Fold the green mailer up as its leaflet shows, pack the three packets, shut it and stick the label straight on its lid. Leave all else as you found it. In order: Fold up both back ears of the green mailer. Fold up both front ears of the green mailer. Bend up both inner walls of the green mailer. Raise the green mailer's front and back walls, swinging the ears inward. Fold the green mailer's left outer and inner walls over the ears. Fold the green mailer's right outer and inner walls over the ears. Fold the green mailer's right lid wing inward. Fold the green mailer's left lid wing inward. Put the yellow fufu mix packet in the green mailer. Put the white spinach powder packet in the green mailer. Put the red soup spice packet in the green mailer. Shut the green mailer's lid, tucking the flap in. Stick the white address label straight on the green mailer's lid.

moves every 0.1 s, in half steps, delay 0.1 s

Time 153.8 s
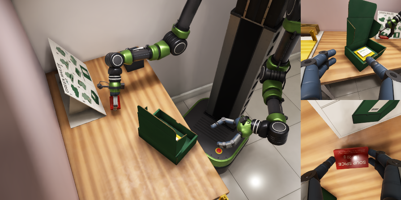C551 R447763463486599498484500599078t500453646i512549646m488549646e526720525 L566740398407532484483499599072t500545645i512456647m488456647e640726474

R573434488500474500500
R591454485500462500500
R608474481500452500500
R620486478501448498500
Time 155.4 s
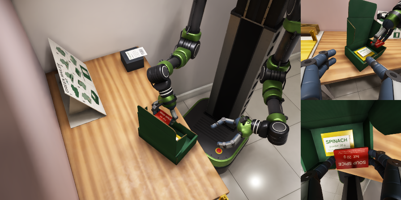C551 R511753428490599490426499568078t500453646i512549646m488549646e543723520 L566740398407532484483499599072t500545645i512456647m488456647e640726474

R509572428
R497580458
R494568482
R495548495
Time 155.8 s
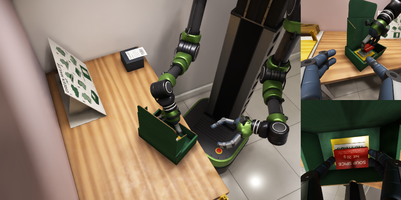C551 R514764416490599490425499566078t500453646i512549646m488549646e542720512 L566740398407532484483499599072t500545645i512456647m488456647e640726474

R498528499
Rt500507499i500495500m500494500
Rt500502500i500498500m500498500
Rt500499500i500501500m500501500
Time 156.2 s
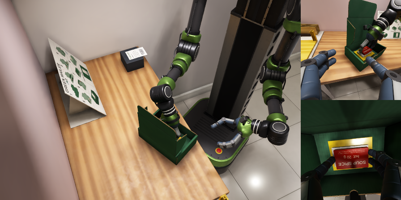C551 R513768416490599490425500566079t500453645i512549646m488549646e542720512 L566740398407532484483499599072t500545645i512456647m488456647e640726474

Rt500498500i500502500m500502500
Rt500497500i500503500m500503500
Rt500496500i500504500m500504500
Rt500490500i500508500m500508500
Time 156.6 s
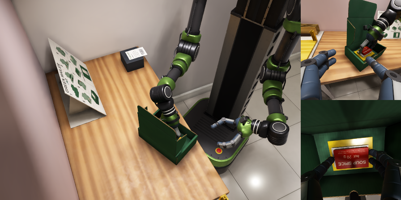C551 R513769416490599490425500566084t500450645i512552646m488552646e542720512 L566740398407532484483499599072t500545645i512456647m488456647e640726474

Rt500492500i500505500m500505500
hold
hold
R499496502
R499480502
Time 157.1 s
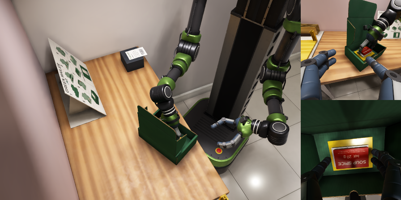C551 R513769416490599490425500566098t500442645i512557647m488557647e542720512 L566740398407532484483499599072t500545645i512456647m488456647e640726474

R499466502
R501466502
hold
hold
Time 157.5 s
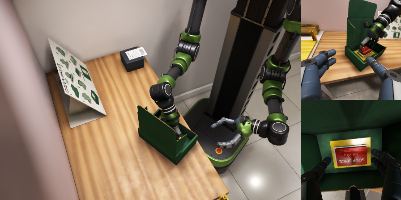C551 R513765416490599490425500566098t500442645i512557647m488557647e542720512 L566740398407532484483499599072t500545645i512456647m488456647e640726474

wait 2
R499498502
R499494502
R502474507
R506452516 L498496501t500504500i500496500m500495500
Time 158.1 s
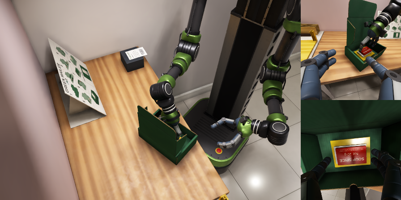C551 R513764416490599490425500566098t500442645i512557647m488557647e542720511 L566740398407532484483499599072t500545645i512456647m488456647e640726474

R508436548 L481482493t500512500i500487500m500487500
R502436577499498498500t500499500i500501500m500501500 L461464482t500520500i500480500m500480500
R474452599498496491500 L438442469t500524500i500476500m500476500
R439470604495494486500 L418426460t500516500i500485500m500485500
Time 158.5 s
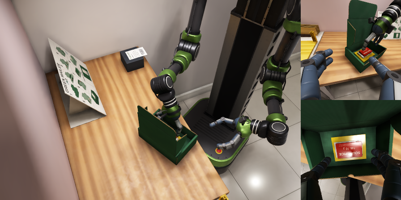C551 R514756421490599489425500566099t500442645i512557647m488557647e543721515 L564739397407532484483499599095t500557646i512444647m488444647e640727472

R411486603494492482500 L405414454t500510499i500490499m500490499
R395492599494492482500 L397410450500498500500
R391496598494492482500 L397408450t500502500
R390496595494492482500 L397406450498498499500
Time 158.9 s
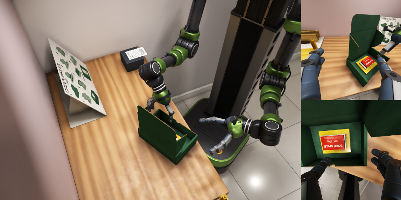C551 R504753436499599486423508563100t500441645i512558647m488558647e540723522 L551727390407533484483499599126t500575645i512427647m488427646e636726461

R385498581492490481500 L399406451
R379502559493490480500 L397408452
R377506513493490480500 L392416455
R382512469493490480500 L382428461
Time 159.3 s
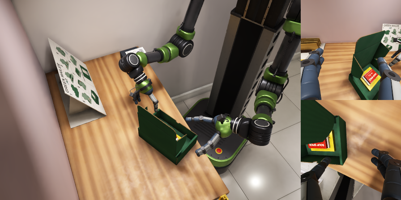C551 R486752449509598482421518559100t500441645i512558647m488558647e532721523 L535713382407533483482500598126t500575646i512426646m488426646e627723447

R390516430492492481500 L372448466
R402518410494492484500 L371470472
R416514412493494486500 L394500480
R433512424495496488500 L423524488
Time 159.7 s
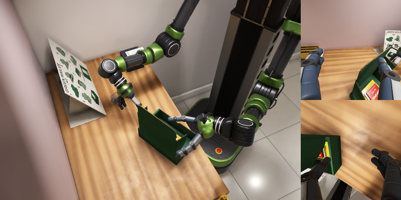C551 R469755442521596480421529554100t500441645i512558647m488558647e514711513 L516704376407533483482500598126t500575646i512426646m488426646e616716435

R459506450 L456528495
R480502474499498498500
hold
hold
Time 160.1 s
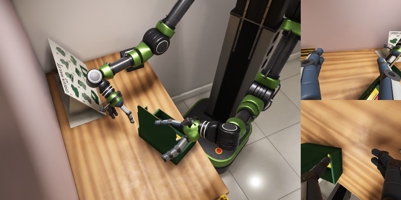C551 R460757432527594478422535552100t500441645i512558647m488558647e501699503 L505708374407533483482500598126t500575646i512426646m488426646e611714433

hold
hold
hold
hold
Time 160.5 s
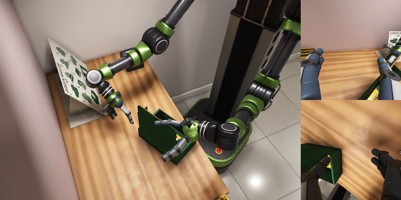C551 R460757431527594478422534552100t500441645i512558647m488558647e501698503 L505708374407533483482500598126t500575646i512426646m488426646e611714433

hold
R506498502
L504498501
hold
hold
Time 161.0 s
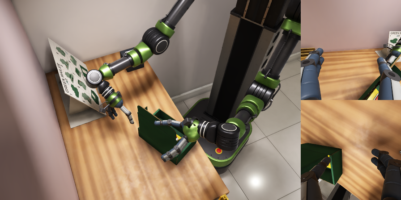C551 R460757431527594478421534552100t500441645i512558647m488558647e501698503 L505708374407533483482500598126t500575646i512426646m488426646e611714433

L502498501
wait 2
L510502509499498502500
L520506520
L534510536498500506500
R504498499 L544508547498500508500
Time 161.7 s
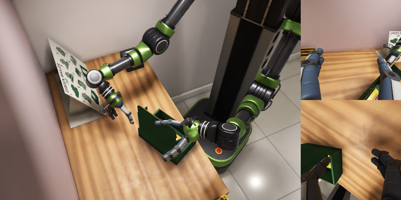C551 R460757431527594478421534552100t500441645i512558647m488558647e501698503 L506708375407532482482500598126t500575646i512426646m488426646e612714434

R519504482 L550510555497500510500
R539512463 L551512557497500510500
R563524434 L553518559497500512500
R583532414 L551520557496500514500
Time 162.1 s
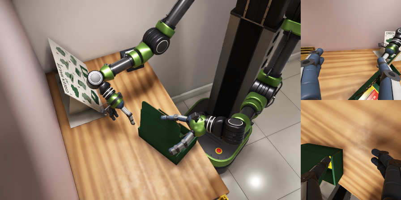C551 R462757429527594478421534552100t500441645i512558647m488558647e502698502 L513709382406528482481500598126t500575645i512426646m488426646e618719441

R598536404 L546522552496500514500
R606536404 L538518543496500514500
R613536408 L525514529t500499500
R616536415
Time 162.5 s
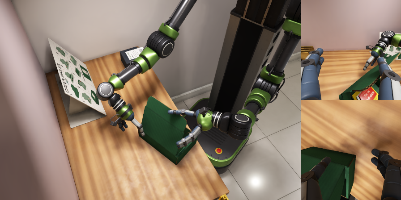C551 R475763416527594479421534552100t500441645i512558647m488558647e507698495 L520711390404522482481499598126t500576645i512426646m488426646e625723450

R610532430
R595526446
R564518467 L503502503
hold
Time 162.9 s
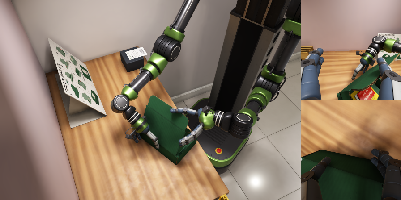C551 R490768404527594479421534552100t500441645i512558647m488558647e515699490 L521712392404519482481499598126t500575645i512426646m488426646e627724453

hold
hold
hold
L503504505496500509500
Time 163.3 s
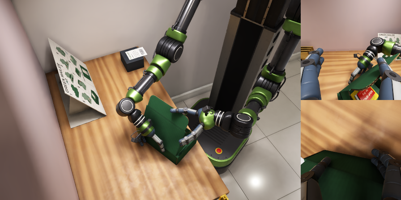C551 R496769401527594478421534552100t500441645i512558647m488558647e517700490 L522712392404519482481499598126t500575645i512426646m488426646e627724453

L506506508495500519500
L511510513492500529500
L516514517491500535500
R501498502 L519522522491498535500
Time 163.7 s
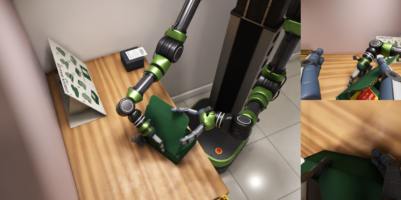C551 R496769401527594478421534552100t500441645i512558647m488558647e517700490 L522712393402509481481499598126t500575645i512426646m488426646e629725455

L521530522492498531500
L519538522493498525500
L518544519492498521500t500499501
L512550518493498517500
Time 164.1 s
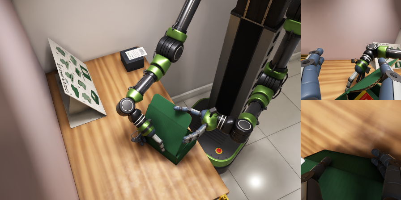C551 R496769401526594478422534552099t500442646i512558647m488558647e517700490 L526715397402493481481498598126t500578644i512426646m488426646e632726460

L509554513492498514500t500496503
L506556510493498513500t500494503
Rt500497500 L504558507491498512500t500492504
L504552507491498512500t500493503
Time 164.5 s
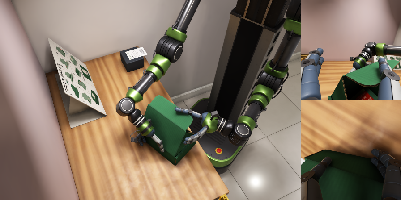C551 R495769401526594478422534553098t500442646i512558647m488558647e517699489 L528722399403486481481498598126t500577645i512426646m488426646e634726463

L506548508493498511500
L505542505
Rt500498499 L503536503497498505500
L502524501t500499500
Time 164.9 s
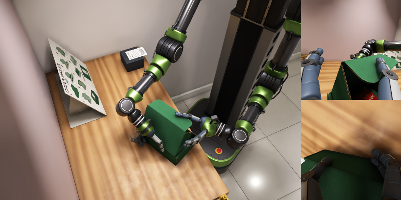C551 R495769401527594478422534552100t500441646i512558647m488558647e517700490 L528729399404481481481499598126t500572647i512426646m488426646e634726463

L502514501497500503500t500500499
hold
Rt500499500 Lt500501499
hold
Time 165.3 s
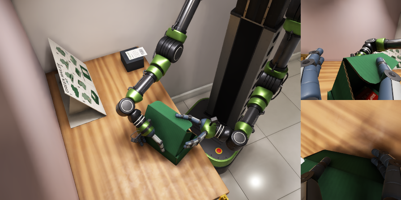C551 R496769401527594478422534552100t500440645i512558647m488558647e517700490 L528731399404479481481499598126t500573646i512426646m488426646e634726462

Lt500501500
L501502502499500498500
L504512507500500494500
L509522513502502486500
L516536519504502478500
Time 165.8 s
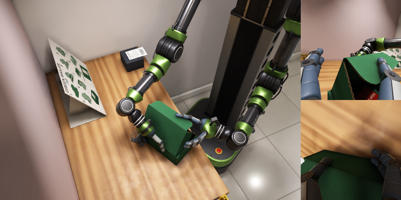C551 R496769401527594478422534552101t500440645i512558647m488558647e517700490 L529732400404481481481500598126t500575645i512426646m488426646e634726462

Rt500501500 L521546524503502472500
Rt500501500 L522554525505502466500
L522560525503500464500
L519564522504500462500t500498501
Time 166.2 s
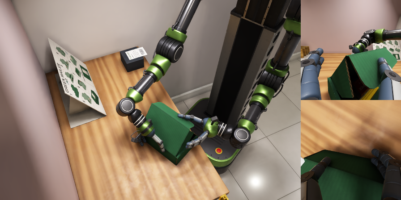C551 R496769401527594478422534552100t500441645i512558647m488558647e517700490 L531737402402492482482499598126t500576645i512426646m488426646e636726466

L516564517504498462500
Rt500499500 L511560513505498466500t500496502
L508550508503498472500t500495502
L503536505501498480500t500494503
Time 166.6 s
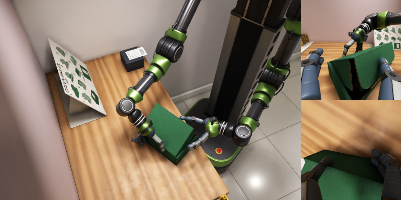C551 R496769401527594478422534552100t500441645i512558647m488558647e517700490 L534748406402513483483499599126t500579644i512426646m488426646e639727469

Lt500493503
Lt500492503
Lt500491503
Lt500491503
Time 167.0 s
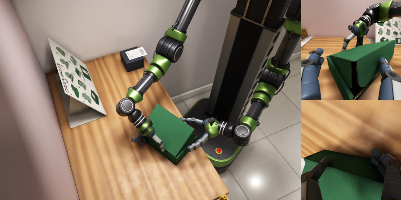C551 R496769401527594478422534552100t500440645i512558647m488558647e517700490 L535751406403519483483499599126t500578644i512426646m488426646e639727469

Lt500491504
Rt500501500 Lt500491504
Lt500491504
L497504495t500491504
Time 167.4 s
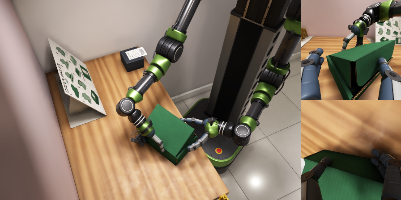C551 R496769401526594478422534552100t500441645i512558647m488558647e517700490 L535751406403520483483499599126t500576645i512426646m488426646e639727469

L493508494499496498500
L495514495500496494500t500491503
L497522497501496488500t500491503
L500532500501496482500
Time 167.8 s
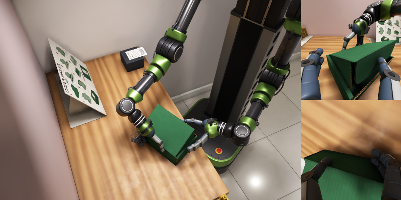C551 R496769401526594478422534552100t500441645i512558647m488558647e517700490 L534752406404521483483499598126t500575646i512426646m488426646e639727469

Rt500500501 L503540503502496478500
L507538506502496478500
L508532508501498480500
L506520508
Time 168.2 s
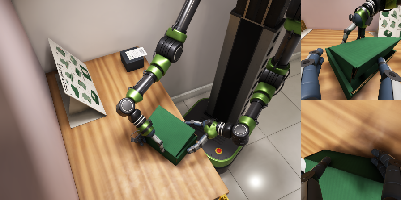C551 R496769401526594478422534552100t500441646i512558647m488558647e517700490 L535758407406531483482499598126t500574646i512426646m488426646e639727469

L503512505500498492500
Rt500500499 Lt500495502
Lt500496502
hold
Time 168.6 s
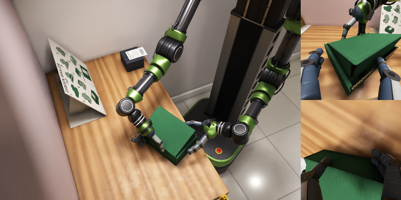C551 R496769401527594478422534552100t500441646i512558647m488558647e517700490 L536760408408535483482499598126t500572647i512426646m488426646e639727470

L500500500t500497501
hold
L505502505t500497501
L508504510t500498501
L507504512
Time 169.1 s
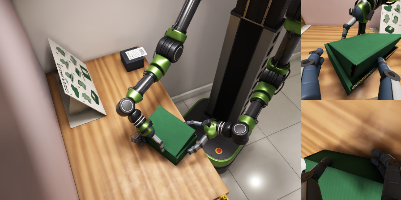C551 R496769401527594478422534552100t500441645i512558647m488558647e517700490 L536760408408535483481500598126t500573646i512426646m488426646e639727470

hold
Lt500498501
hold
hold
